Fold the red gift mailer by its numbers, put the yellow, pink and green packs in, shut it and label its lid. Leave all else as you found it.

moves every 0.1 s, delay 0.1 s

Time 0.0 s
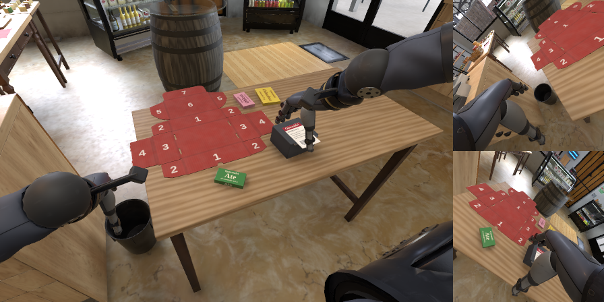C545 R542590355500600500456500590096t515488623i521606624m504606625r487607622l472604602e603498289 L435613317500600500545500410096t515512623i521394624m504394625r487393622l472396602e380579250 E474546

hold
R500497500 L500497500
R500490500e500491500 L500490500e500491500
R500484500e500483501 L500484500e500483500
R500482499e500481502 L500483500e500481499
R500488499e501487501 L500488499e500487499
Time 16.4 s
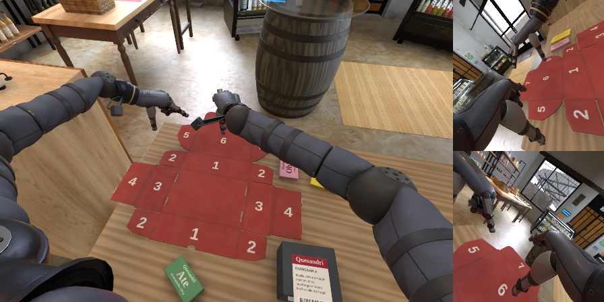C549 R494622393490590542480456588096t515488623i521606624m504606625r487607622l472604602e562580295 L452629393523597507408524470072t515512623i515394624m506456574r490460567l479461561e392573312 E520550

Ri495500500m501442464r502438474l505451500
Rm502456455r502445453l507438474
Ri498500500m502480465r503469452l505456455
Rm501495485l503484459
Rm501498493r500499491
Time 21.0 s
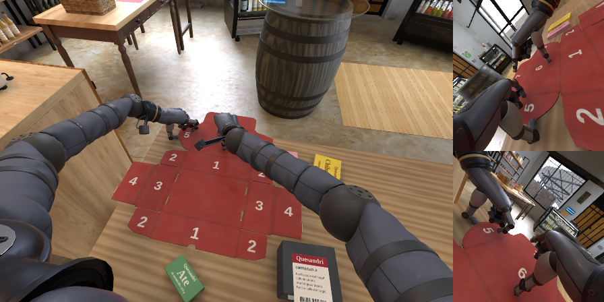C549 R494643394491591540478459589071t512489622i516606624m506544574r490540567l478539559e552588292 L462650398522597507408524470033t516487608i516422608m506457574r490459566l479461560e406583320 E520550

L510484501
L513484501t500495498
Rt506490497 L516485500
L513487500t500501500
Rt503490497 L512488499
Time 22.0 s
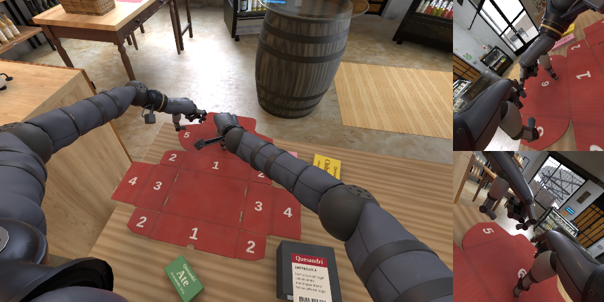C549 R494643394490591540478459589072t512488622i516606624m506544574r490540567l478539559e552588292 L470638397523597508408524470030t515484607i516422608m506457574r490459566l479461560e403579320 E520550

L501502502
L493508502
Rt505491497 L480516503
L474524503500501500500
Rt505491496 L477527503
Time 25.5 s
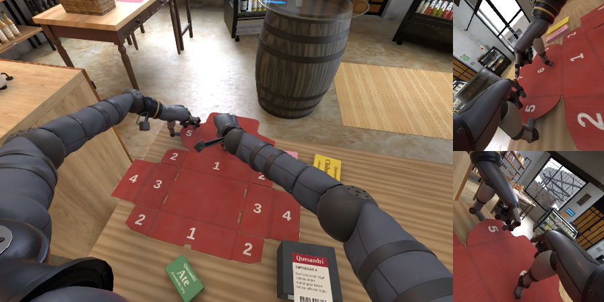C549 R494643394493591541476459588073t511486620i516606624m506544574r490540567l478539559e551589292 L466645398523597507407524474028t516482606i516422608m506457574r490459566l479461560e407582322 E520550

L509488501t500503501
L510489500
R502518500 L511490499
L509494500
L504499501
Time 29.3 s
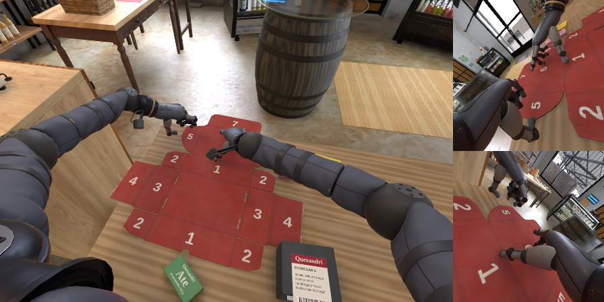C549 R502648376494598519471481594053t582562598i525638604m503621624r485589621l469562602e570587290 L461645396523597506406524475030t516484607i516422608m506457574r490459566l479461560e405582318 E520550

Rt478527485i501503496l495537485
Rt488509496m501508492r500510491l501513489
R501502499t494503499r499506494l501507493 L501501499
R501512497r499505495 L501503498500501500500
R502521493500501500500e500510495 L502504495
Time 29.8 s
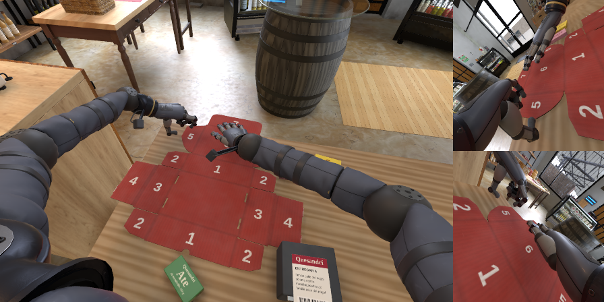C549 R503649375494598520472479594029t556603575i527643597m505653603r482643599l460622586e570588290 L461645396523597506406524475030t516484607i516422608m506457574r490459566l479461560e404582319 E520550

R503523492r500501499 L504504494500502500500e499498500
R503522493500501500500e497517491 L504504494
R502520496e495519489
R501518497
R501516499
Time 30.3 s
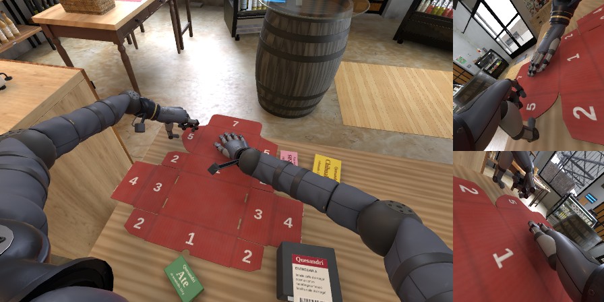C549 R504660373494598520473479594031t556604575i527644597m505655600r482645597l460623585e569596286 L463647394523597505406524477030t516484607i516422608m506457574r490459566l479461560e404582318 E520550

R501517499
R501515500m500497504
hold
Ri500496505m500495506
Rm500494507r501496505 L500502502
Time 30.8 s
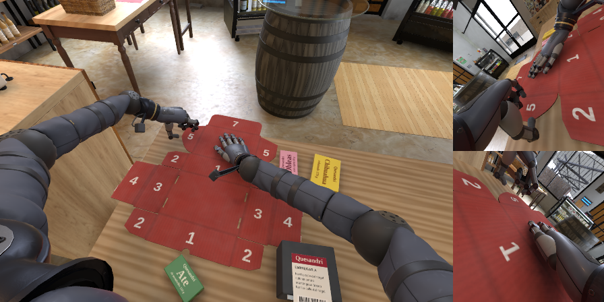C549 R503663373493597525473474593034t556604575i527647593m504658595r482648593l460623585e568599285 L463646394523597506406524477030t516484607i516422608m506457574r490459566l479461560e404582319 E520550

Ri501495506m500493508
Ri501494507r501495506
Ri501493508m500493509 L499502503
R501510499m500493509r501495507 L499503503
Ri500493508m500492510r501494507
Ri500492508m500491511r501493508
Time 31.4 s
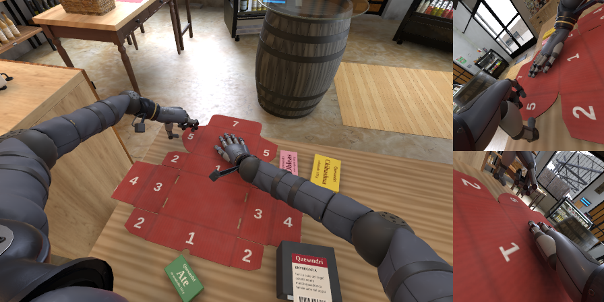C549 R503663374493596525473474593033t556604575i527646594m504657597r482647595l460623585e568599285 L463647395523597506406524477030t516484607i516422608m506457574r490459566l479461560e404582319 E520550

Ri500492509m500490512r501495506
Rm500489513r501493507
R501513498m500490512 L501507502
R501516498i501492508m500490511 L502516503
R502517498m500489512r501494507 L502517504
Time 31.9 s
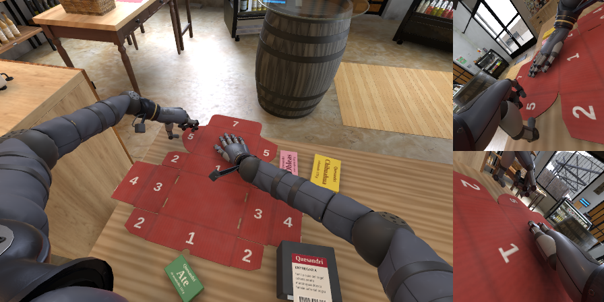C549 R503662374493596526473473592031t556604575i526644596m504656600r482645597l460623585e568599285 L463648395523597506406524477030t516484607i516422608m506457574r490459566l479461560e406584320 E520550

R502517498m500489512r502493507 L501510503
Ri501493508m500490511r502494507 L502504503
Rm500488512 L505504504
Rm500490510 L507504504t500501500
Ri501493507m500488511 L508504504
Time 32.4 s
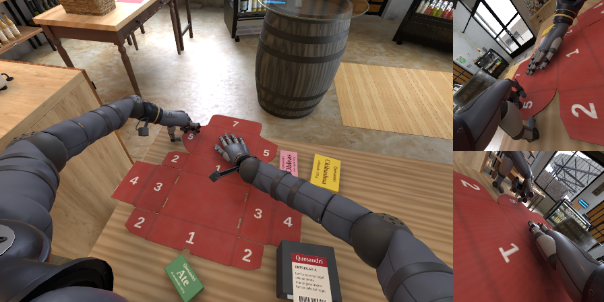C549 R503662375492596528473471592030t556604575i526643597m504654601r482644598l460623585e568599285 L465651396523597506406524477030t516484607i516422608m506457574r490459566l479461560e408585321 E520550

Ri501494506m500490509 L508504504t500501500
Rm500489510 L509505504
Rm501492507r502495505 L509505503
Rm501491508 Lt499497499
Ri502494506m501493506 L508505503500501499500
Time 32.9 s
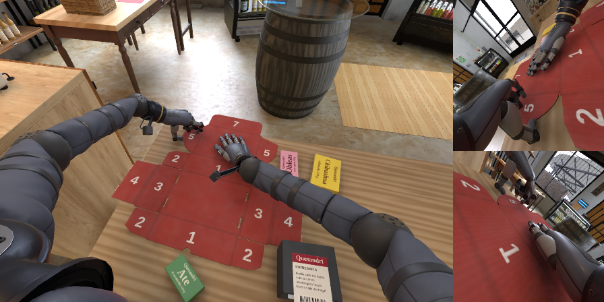C549 R504662375492596528474471592030t556604575i526643597m504654602r482644598l460623585e568600285 L466651397522597506406523476034t516488608i516422608m506457574r490459566l479461560e409585322 E520550

Rm501493506 Lt499496499
R502517497m501495504 Lt499495499
R502517497i502494506m501495504r503495505 L508504503
R502517497491500498500i502494506m501497502r503495505 L509503503t498494498
Rm501496503 L510500503
Rm501498501 L508497502t499494498
Rm502497501 L508493501t499494498
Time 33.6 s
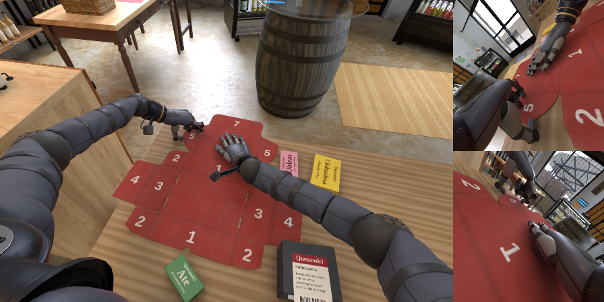C549 R504663374492596528475471592031t556604575i526644596m504656599r482646596l460623585e568600284 L467651397522597506405523477032t515486608i516422608m506457574r490459566l479461560e409584321 E520550

R499515496m502498501r503494507 L509490501t500494497
Ri502492509m502499499 L510488501
Rm502495504 L512486500
Ri503490510m502493506r503491510 L515486499
Ri503489511m501495506 L516486499t501496498
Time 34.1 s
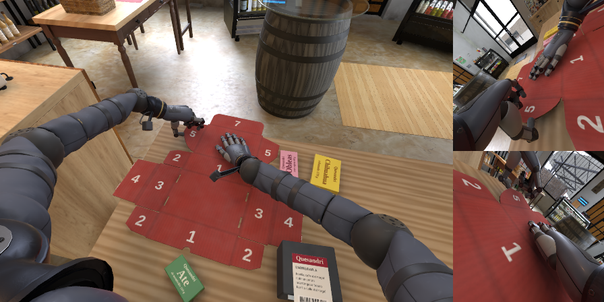C549 R504663374493596527475472593033t556604575i526646594m505657596r481648594l460623585e568600284 L468644396523597506406523477030t515484607i516422608m506457574r490459566l479461560e406581321 E520550

Ri503489512m501495506r504490511 L518489498
Ri504490511m501496507r504490511 L518491498
Rm501495507r504489512 L515495499t500499499
Ri504488512m500495507
Rm500494508r504489512 Lt499501500
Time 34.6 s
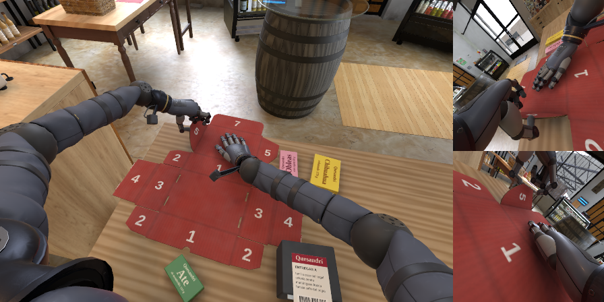C549 R504663375493596527475472593032t556604575i526645595m505656597r482647595l460623585e568600285 L474638394523597506406524477027t517481606i516422608m506457574r490459566l479461560e405579322 E520550

Rm500494508
Ri504488512m500493508r504489511 Lt499502500
Rm500494507r504489511 Lt499502500
Ri504488512
Rm499494507 Lt499502500
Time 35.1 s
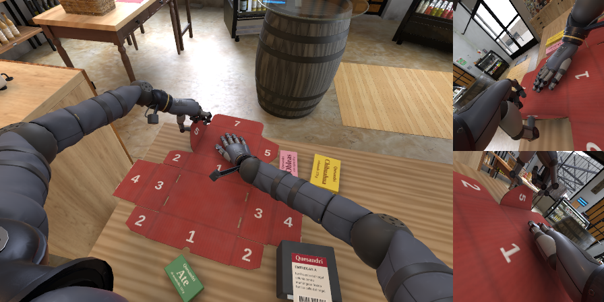C549 R504662375493596527475472593031t556604575i526644596m505655599r482645597l460623585e568600285 L474637394523597506406524477029t516483607i516422608m506457574r490459566l479461560e405579322 E520550

Rm499493508
Rr505489511 Lt499501500
Ri504488511m499492509
hold
Rm499492509
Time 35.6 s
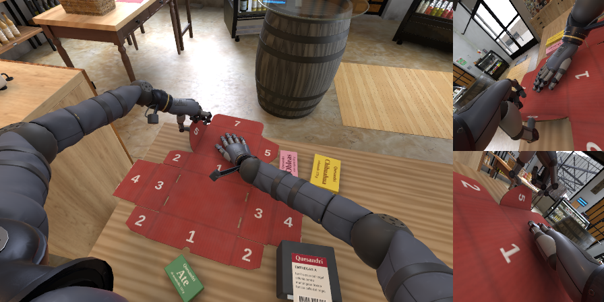C549 R504662375492596528475471593030t556604575i526643597m505655600r482645598l460623585e568600284 L474637394523597506406524477031t515485607i516422608m506457574r490459566l479461560e405579322 E520550

Rm499492509 L488503502e494496498
Rr505489510 L467501501
R499510495i504489510m499491509 L452503500500499498500t501500500
R499499495m498491509 L449512496500498497500
R498488495 L450518494500498497500
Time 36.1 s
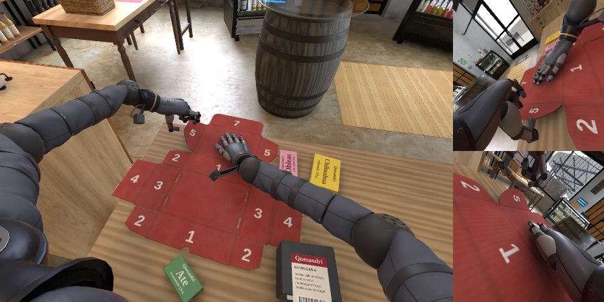C549 R504661374492596527475472593028t556604575i528641599m505653602r484642600l460623585e569598284 L460638393525597507406525476031t515485607i516422608m506457574r490459566l479461560e397578316 E520550

R499480495i502492507 L451519493501498497500
R497478485495498499500i501494505m500496504r501494505e513485506 L453518492501498497500e490503488
R492480469497497499500i498506495m501505495r497506495e519492499 L452518492501497498500
R488487456499497499500i497509492m501507493r496509492e520502492 L465513494500498498500
R486491452499496500500i497509492m501507493r496509491 L484506497
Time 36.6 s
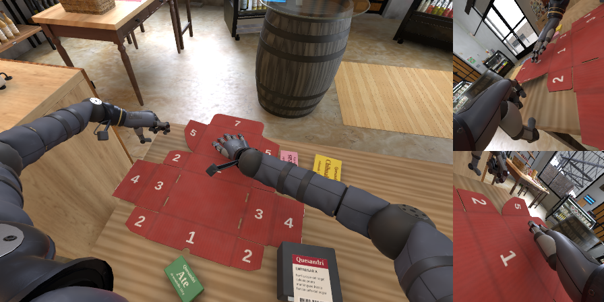C549 R501651363494598520471479593023t556604575i529635605m504648607r485637605l460623585e578595284 L434648389529595509409531472031t516485607i516422608m506457574r490459566l479461560e392581309 E520550

R486492451499496500500i498506494r498506494
R487493450499496500500r499503497e511509489 L501501500500500501500
R486493450500497500500e508508490 L501500499
R485493450500497500500e505509491
R485493450499496500500e502509491
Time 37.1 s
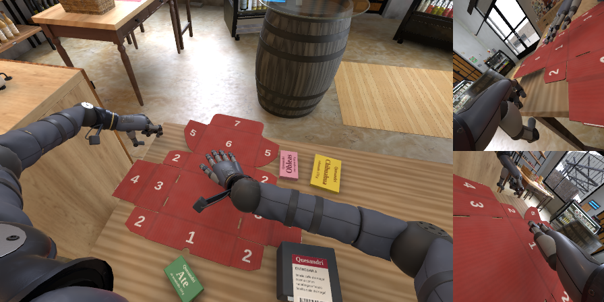C549 R494647336492598520466479591030t555604575i527643597m504653602r482645598l460623585e583600278 L432649388530595509409531472031t516485607i516422608m506457574r490459566l479461560e392581309 E520550

R486493450499496500500e500510492
R487493451500496500500e497510493
R486493451500496500500e494511493
R489494464
R495498483
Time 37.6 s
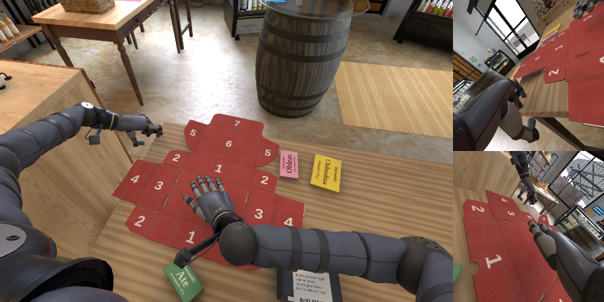C549 R486643310491598520459478589030t555604575i527643597m504653602r482645598l460623585e582606273 L432649388530595509409531472031t516485607i516422608m506457574r490459566l479461560e392581309 E520550

hold
hold
hold
hold
L500499499
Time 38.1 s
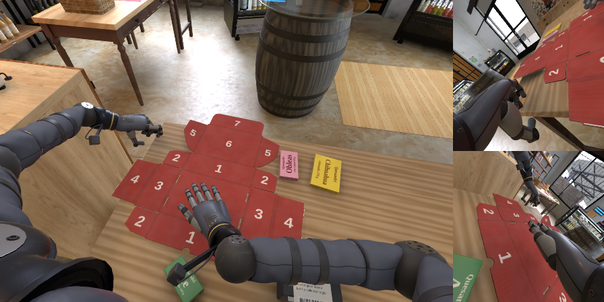C549 R485643308491598519459479589030t555604575i527643597m504653602r482645598l460623585e581606273 L432649388530595509409531472031t516485607i516422608m506457574r490459566l479461560e392581309 E520550

L501499498
hold
hold
hold
Lt507496502i500495502m500500502
L500500500t532480503i500478507m499497521r500503508l500500502
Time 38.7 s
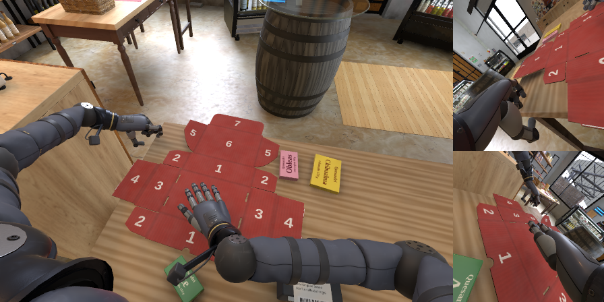C549 R485643308491598519459479589030t555604575i527643597m504653602r482645598l460623585e581606273 L432649388530595509409531472031t517484608i516421608m506457575r490459566l479461560e392580308 E520550

Lt549460495i502455502m497462549r498485541l499498521
Lt546443479i507449493m498408537r493438552l491471542
Lt519437467i510459483m499400507r493403526l482428531
Lt492447470i508483489r494411490l483424507
Lt486469482i505492492l488450487
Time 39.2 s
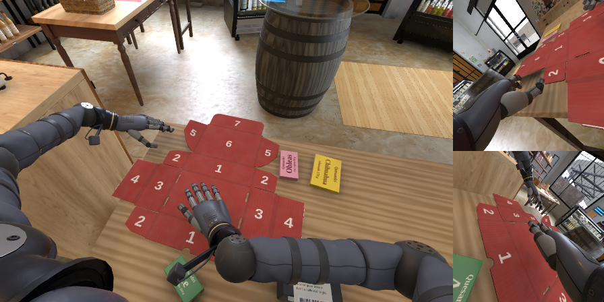C549 R485643308491598519459479589030t555604575i527643597m504653602r482645598l460623585e581606273 L432649388530595509409531472036t570410581i525360601m504357612r483372611l463399601e392581308 E520550

Lt487487493m501491492r500485489l498483489
R500501500 Lt492497501m500494494r500495496l499493493
R500514500 L500506500t496498500l500494494
R501532500 L501514501t498499500
R502537500e501509490 L502518501m500499499l500498498
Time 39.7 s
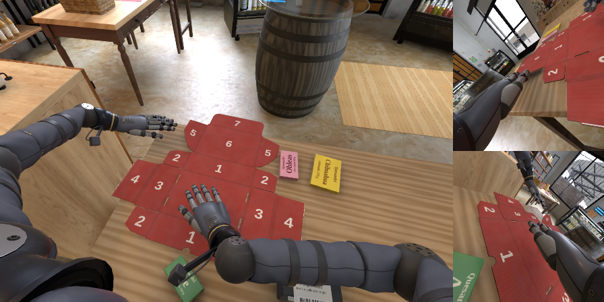C549 R485649308491598519459479589030t555604575i527643597m504653602r482645598l460623585e581608271 L432651388530595509409531472029t556396575i527357597m504347602r482355598l460377585e393582309 E520550

R501531500500499500500 L503519501r500500499
R500523500 L502519501l500500499
R500518500 L503518501t501500500r500500499l500501500
R500515500 L507513499r500501500
R501516499 L512506497500501500500r500497496
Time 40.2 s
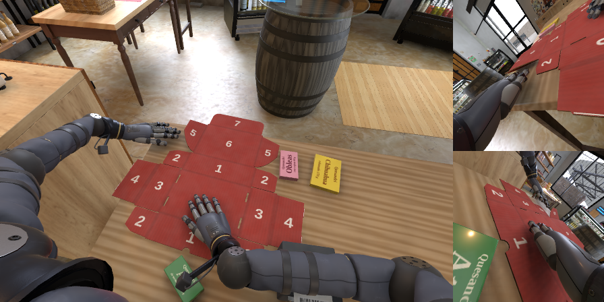C549 R485661308490597520458477588032t555604575i527645595m504656598r482646596l460623585e581612267 L434661388530595509409531472030t557396574i527357597m504347602r483359602l460378585e399588311 E520550

R501515499 L516502495500502500500l500499500
L518501495500503500500t499500500
Rm501494507 L519501495500504500500
Ri501496505m501493508r501496505 L520501495500504500500l500500499
Ri501495506m501494508r501495506 L520500495500503500500
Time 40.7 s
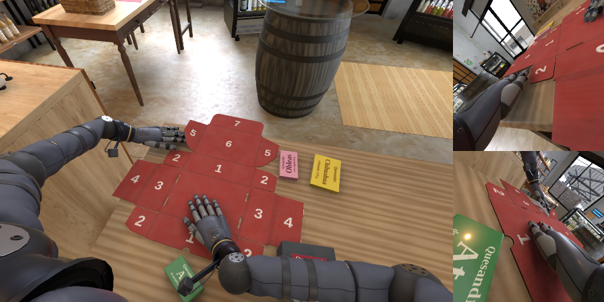C549 R485663309489596524459474587034t555604575i526647592m504658596r482648593l460623585e581613266 L444661385530595507407531478029t555396574i526357598m504347602r483358601l460377585e399589311 E520550

R501508500i501494507m501491511r501494507 L519500495500502500500
Ri501494507m501490512r501494507 L518500494500502500500i501498498
Ri501493508m501491510r501493508 L519500493500503499500l499498498
Ri501493508m502491511r501493508 L513496497500507497500
Ri501493508m502490511r501492508 L505491502500511495500i503496495
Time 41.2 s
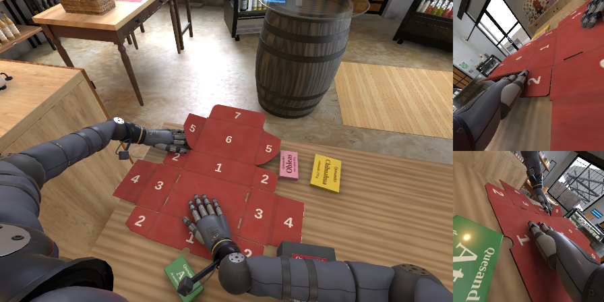C549 R485662309488596524459473587032t555604575i526645595m504657598r482647595l460623585e581613266 L453661382531595505407532483029t556396574i524359600m504347602r483358601l460377585e399590311 E520550

R502510499493500497500i501493508m502490511r502492508 L502484502501514493500i505495493l500499498
Ri501493508m502490511r502492508 L502479499501516492500
Ri501493508m501489512 L502477494501517493500i506496495l500501500
Rm501488512r501494507 L501478489500518495500i505496495l500501501
Rm501488513 L497482483500517498500i505496495
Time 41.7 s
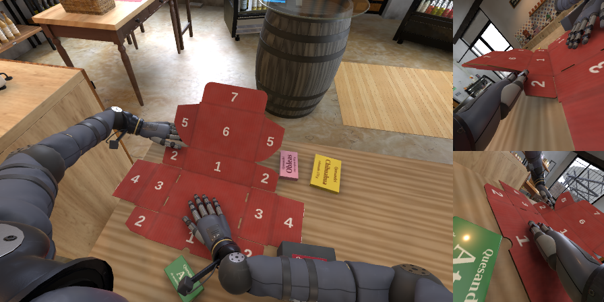C549 R485662309488596525459473587031t555604575i527644596m504655600r482645596l460623585e581613265 L453651380543590496410543509030t556396574i525357597m504347602r483358601l460377585e407589317 E520550

R502511498m501488513r501493508 L493486478500515501500
Ri500494506m501487513 L488491474501511505500i506498497
Rm501488512 L485495472502506508500
Ri500494506r501493508 L485500471502503507500e466483478
Ri500494506m501487513 L487506470i505500500
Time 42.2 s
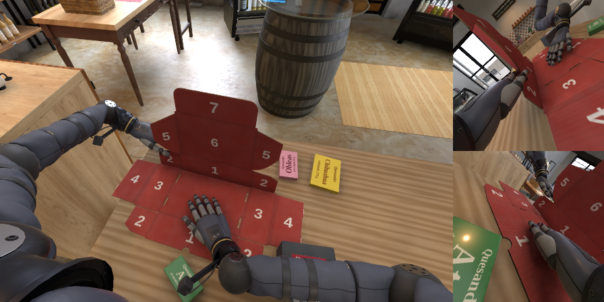C549 R485662309488596525459472587030t555604575i527644597m505655600r483645597l460623585e581613266 L447646367534594491409535524032t556396574i527353591m504347602r483358601l460377585e394582310 E520550

L490511472
Rm500486514r500494507 L491513476i504502502
Rr500494506 L493514481i503503503
Rm500485514r500493507 L494514484i502504504
L496510490t499499500i501504506
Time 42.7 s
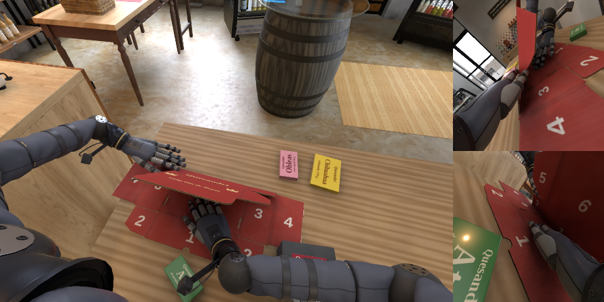C549 R485662309488596525459472587030t555604575i527643597m504655601r482645598l460623585e581613266 L443652355534594491409535524033t555397575i528351589m504347602r483358601l460377585e386580302 E520550

Rr501494506 L498505496t499499499i502505507
Ri500494506m501485514r501493506 Lt500499498i503506509
Lt501499498i503507509
Lt502499498i503507509
Rr501493507 Li503510512
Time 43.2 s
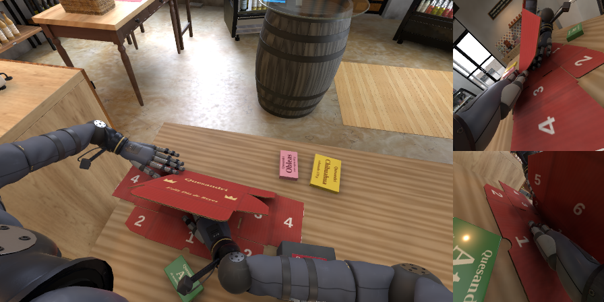C549 R485662309488596525459472587030t555604575i527643597m504654601r482644598l460623585e581613266 L443653354534593491410536523032t554396575i527351590m504347602r483358601l460377585e386581302 E520550

Ri500494506r501492508 L500501500t502500498i503509511
Rm501485515 L502494510t503500498i503510512r500501500
L506486522501500502500t503499497i503511513r500497496
L510485532501499502500i502511511
Rr501493508 L511490536501498501500i501508508
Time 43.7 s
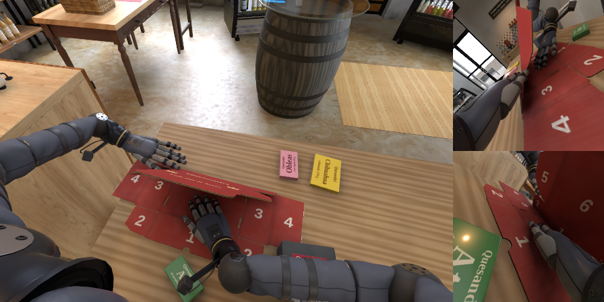C549 R485661310488596525459472587029t555604575i527642598m504654602r482644598l460623585e581613266 L445648362533594491409535523027t558396573i529361602m504347602r483359602l460377585e390582306 E520550

Rm501485514 L509501536500494500500t501500500i499507506
Rr501494507 L505510534500491500500t499501502e523508517
Rr501495506 L486511526501488501500t499501502i499496496e509502507
R502513497i500495506m501485514 L464508516501484501500t500500501i498492493e491497494
Rm501484514r501494506 L451504508500482500500t499500500i499491492
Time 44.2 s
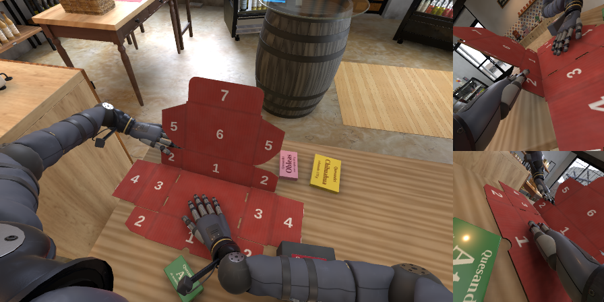C549 R485662309488596525459472587030t555604575i527643597m504654601r482645598l460623585e581613266 L440651376534594498406534505027t557397574i527363603m504347602r483358601l460377585e396585311 E520550

R502512497i500495506r501492508 L449501503500483500500t499500500i499494493
R502505498i500495505 L452494495500491502500i500497496
R502495497i501496505r501494505e499491511 L457486486501499505500
R502487497i500496504m501485514e500489513 L462479478501505507500
R502482497i500499501m501488511r501497503e500490512 L465475473500509508500
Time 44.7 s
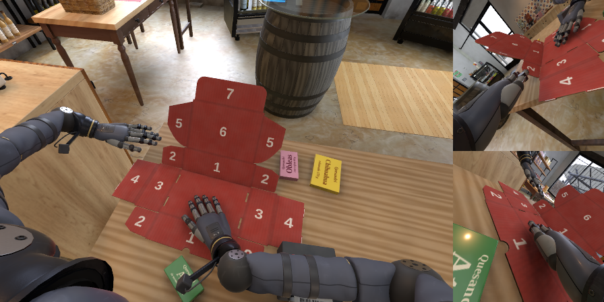C549 R485658308490597522459476588024t555604575i527639602m505647608r483638604l460623585e582611268 L416646371528596503404528494030t556396574i527357597m504347602r483358601l460377585e384576301 E520550

R501477499i500502497r500504496 L467474471499511508500
R500476500i500505494m500501500r499506494 L468475472499511508500
R500484500m499508493 L478484481499508506500
R500494500m499510491r499503497 L491494493
Rm499508492 L499500499
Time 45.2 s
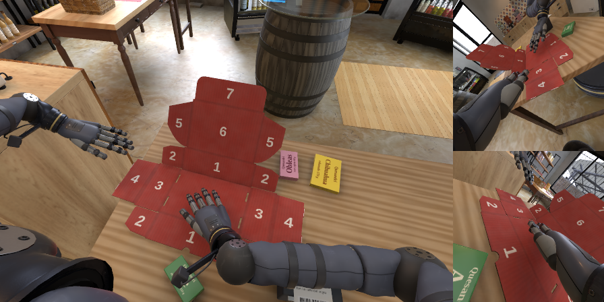C549 R486649308491598519459479589026t556604575i527643597m505646609r482644598l460623585e582608271 L402636360517599499402517509030t556397574i527357597m504347602r483358601l460377585e377565295 E520550

Rm499507493
hold
R500497499m500503497e500495501 L500497500e500495501
R500490499e500488501 L500490500e500488501
R500482500e500482500 L500481500r500501500e500482500
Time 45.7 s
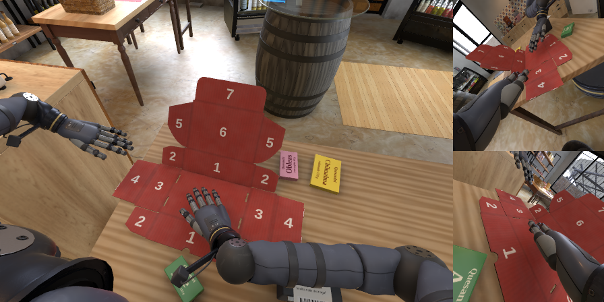C549 R486649308491598519459479589030t555604575i527643597m504654602r482645598l460623585e582607272 L402636360517598498402517509030t556397574i527357597m504347602r483358601l460377585e377564295 E520550

R500476500e500479500 L501476500r499497496e499478499
R500474499e500478501 L500474500e499477499
R501477500e500479501 L500477500e499479499
R501481501e500480500 L500481499e500480500
R500481501e500480499 L501482500r500497496e500480500
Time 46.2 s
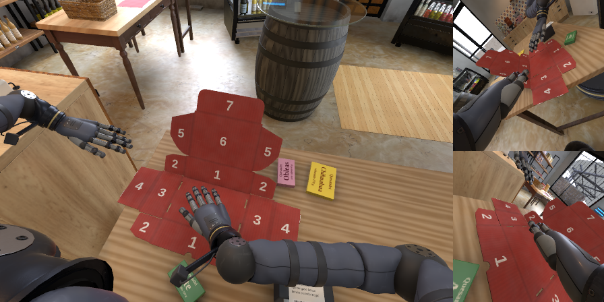C549 R486648308491598519458479589030t555604575i527643597m504654602r482645598l460623585e582607272 L402634360517598498402517509030t556397574i527357597m504347602r482358601l460377585e377564295 E520550

R500481500e500480499 L501481500e500480500
R500484499e500481499 L501484500e501482501
R501492499e500487498 L500491500e501489501
L500498500
hold
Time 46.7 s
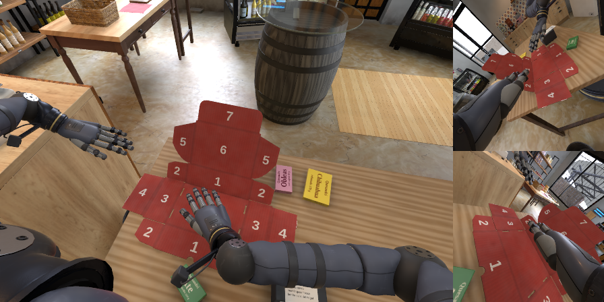C549 R486650308491598519459479589030t555604575i527643597m504654602r482645598l460623585e582608272 L402636360517598498402517509030t556397574i527357597m504347602r483358601l460377585e377565295 E520550

hold
hold
Lr500499498
Lt505503502i499502503m500501501
Lt520524515i498511512m500509508r500498497l500500501
Lt519553534i496521519m500522517r502509507l502503504
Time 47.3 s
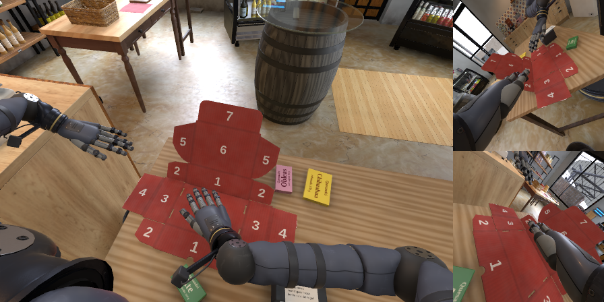C549 R486650308491598519459479589030t555604575i527643597m504654602r482645598l460623585e582608271 L402636360517598498402517509033t563402578i526359601m504349604r483360603l460377585e377565295 E520550

Lt492580545i496529521m500532518r503519513l506509511
Lt447591536i496527516m500533514r504526515l510516515
Lt442567518m500525508r503520510l509512511
Lt463537502r501511504l505506505
Lt488515497i500503501m500506501r500508502l503505503
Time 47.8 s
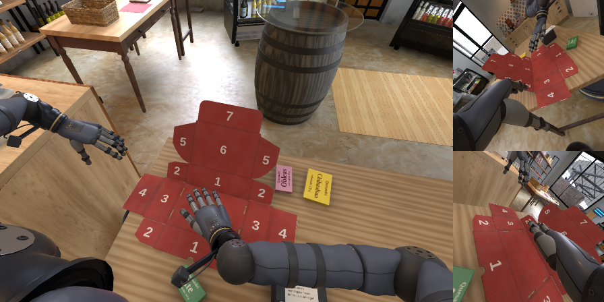C549 R486650308491598519459479589030t555604575i527643597m504654602r482645598l460623585e582608271 L402636360517598498402517509096t522507625i521393624m504391625r487388621l470392600e377565295 E520550

Lt493505498
Rt501499500i499499501m500499500
Rt516486508i497493508m499484513r500495505
Rt523459526i493482517m499439524r502467520l502485512
Rt507429542i491474520m501402498r505418513l509446518
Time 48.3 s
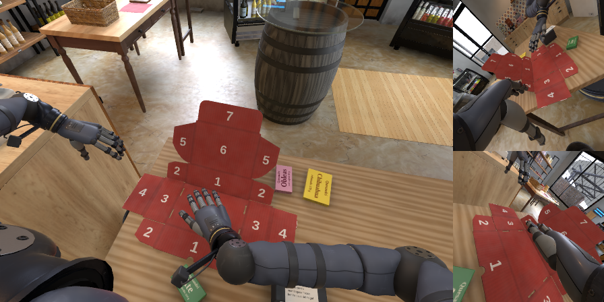C549 R486649308491598519459479589029t570590583i524636605m503632618r483635606l460620588e582608271 L402636360517598498402517509096t515512623i521394624m504394625r487393622l472396602e377565295 E520550

R500500500t466411543i492475517m502412461r507404472l517421491
Rt444422526i495479511m502452453r506433452l516436463
Rt454453508l515471461
Rt476476498l506496481
Rt488491498m500500495r500499494l501499494
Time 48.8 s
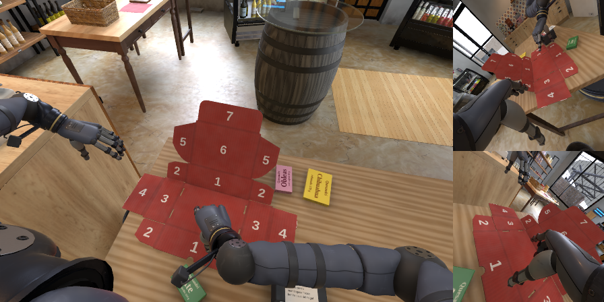C549 R486650308491598519459479589068t523492624i515606623m506544578r490540571l479538564e582608271 L402636360517598498402517509096t515512623i521394624m504394625r487393622l472396602e377565295 E520550

Rm500500496r500500495l500501496
R500501498500502500500t495508501i500494502r500501496 L506500497
R501504493498508499500t498514501i500488502 L523502489501502502500
R502507488496514499500t499515499i500489501 L540503481501504504500
R502508485496516499500t500512493i500488497 L547503477501505504500
